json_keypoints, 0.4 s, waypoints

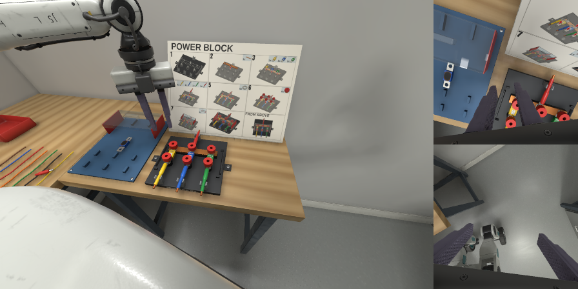R 331 -328 185, 0 0 -100, -36 -93 0, 128. L 396 342 87, 0 -1 -100, 68 -74 1, 34. Base. Camera 143 34 364, 63 30 -71, 43 -90 0
{"right": {"points": [331.0, -328.2, 305.2, 358.0, -259.1, 185.3, 304.1, -396.9, 185.1]}, "left": {"points": [396.0, 343.2, 207.5, 414.2, 322.0, 87.7, 377.3, 362.0, 87.3]}, "base": [0.0, 0.0, 0.000]}

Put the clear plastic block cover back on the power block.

{"right": {"points": [331.0, -327.7, 305.2, 357.7, -258.5, 185.3, 304.5, -396.6, 185.1]}, "left": {"points": [404.3, 442.0, 218.3, 432.3, 438.0, 98.2, 375.3, 444.8, 98.4]}, "base": [-0.2, 0.0, 0.000]}
